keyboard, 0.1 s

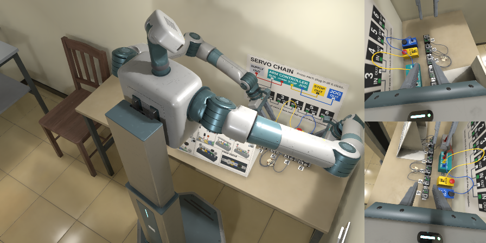R 504 1342 996, -45 84 30, 53 -2 85, 49. L 349 1346 1143, 47 83 -29, -55 1 -84, 44. Base. Camera 1528, -6 75 66, 100 8 0

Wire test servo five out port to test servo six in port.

R> a3 r8 L> a8 r19 w6 z5
